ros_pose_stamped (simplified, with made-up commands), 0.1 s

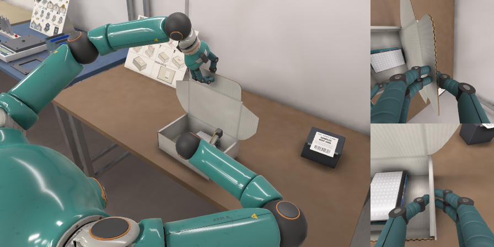R 565 -132 917, 71 -1 -71, -1 -100 0, 4, tips 0 -11 145, 12 10 146, -12 10 146. L 661 2 1144, 58 -9 -81, 80 -14 59, 0, tips 0 9 144, 12 -10 145, -12 -7 146. Base. Camera -25 -481 1577, 60 52 -60, 66 -75 1
right_pose: {position: {x: 0.5651, y: -0.1315, z: 0.9171}, orientation: {x: 0.924, y: -0.005, z: 0.382, w: 0.003}}
right_gripper: {position: 0.0035}
right_thumb: {thumb_x: 0.0000, thumb_y: -0.0107, thumb_z: 0.1448}
right_index: {index_x: 0.0115, index_y: 0.0099, index_z: 0.1461}
right_middle: {middle_x: -0.0115, middle_y: 0.0098, middle_z: 0.1460}
left_pose: {position: {x: 0.6607, y: 0.0021, z: 1.1441}, orientation: {x: 0.727, y: 0.614, z: 0.201, w: 0.233}}
left_gripper: {position: 0.0004}
left_thumb: {thumb_x: 0.0000, thumb_y: 0.0090, thumb_z: 0.1439}
left_index: {index_x: 0.0115, index_y: -0.0104, index_z: 0.1453}
left_middle: {middle_x: -0.0115, middle_y: -0.0065, middle_z: 0.1457}
base: {forward: 0.0000, left: 0.0000, turn_left: 0.000}

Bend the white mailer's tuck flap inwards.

right_pose: {position: {x: 0.5649, y: -0.1313, z: 0.9174}, orientation: {x: 0.924, y: -0.005, z: 0.382, w: 0.003}}
right_gripper: {position: 0.0000}
right_thumb: {thumb_x: 0.0000, thumb_y: 0.0140, thumb_z: 0.1305}
right_index: {index_x: 0.0115, index_y: -0.0086, index_z: 0.1369}
right_middle: {middle_x: -0.0115, middle_y: -0.0091, middle_z: 0.1368}
left_pose: {position: {x: 0.6427, y: 0.0035, z: 1.1334}, orientation: {x: 0.708, y: 0.599, z: 0.243, w: 0.286}}
left_gripper: {position: 0.0000}
left_thumb: {thumb_x: 0.0000, thumb_y: -0.0111, thumb_z: 0.1328}
left_index: {index_x: 0.0115, index_y: 0.0069, index_z: 0.1373}
left_middle: {middle_x: -0.0115, middle_y: 0.0122, middle_z: 0.1358}
